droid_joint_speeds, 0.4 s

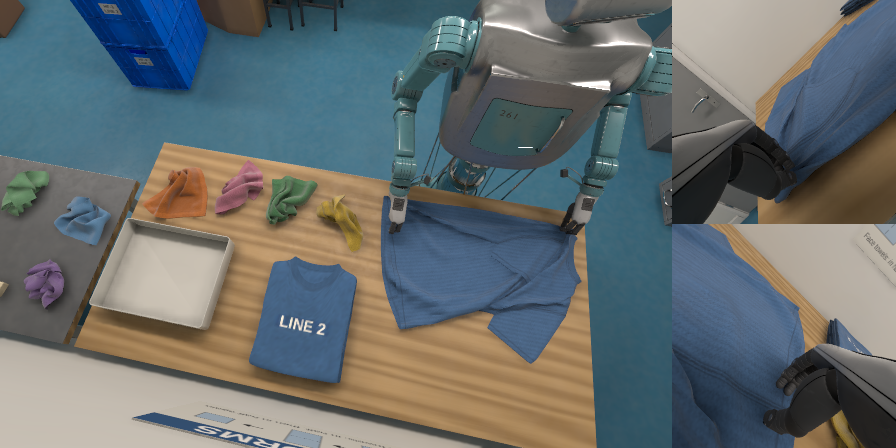R joints -23 13 -3 113 5 -50 10, 314 -258 801, 0 0 -100, 100 1 0, 32, tips 15 23 125, 21 70 125, 4 70 125. L joints -47 16 7 119 14 -24 4, 219 313 812, 15 0 -99, -99 0 -15, 0, tips 15 -43 123, 21 -57 125, 4 -56 125. Torso joints 419. Base. Camera 816 -358 1982, -36 -8 -93, -20 98 -1

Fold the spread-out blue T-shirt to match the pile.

[0.02, -0.01, -0.01, -0.09, 0.00, 0.07, 0.00, 0.66, 0.000, 0.000, 0.000, 0.000, 0.000, 0.000, 0.000, 0.000, 0.000, 0.00, 0.00, 0.00, 0.00, 0.00, -0.01, 0.00, 1.00, 0.000, 0.000, 0.000, 0.000, 0.000, 0.000, 0.000, 0.000, 0.000, 0.000, 0.000, 0.000, 0.000]
